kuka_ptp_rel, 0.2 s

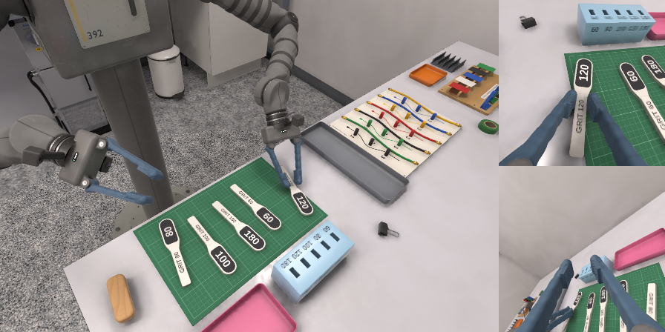R joints 6 50 -30 138 -1 -39 -77, 524 -150 230, 90 44 -5, 33 -73 -60, 30. L joints 36 55 -62 115 37 -56 -116, 578 212 22, 70 -25 -67, -34 -94 0, 19. Camera 873 -235 650, -49 46 -74, 65 76 5

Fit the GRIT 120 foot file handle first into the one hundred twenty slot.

R: PTP_REL {A1 9.87, A2 2.88, A3 -5.26, A4 -0.04, A5 15.02, A6 -7.00, A7 -0.86}
L: PTP_REL {A1 1.36, A2 0.61, A3 0.20, A4 2.04, A5 1.95, A6 0.72, A7 -0.92}
L: GRIP(0.0)
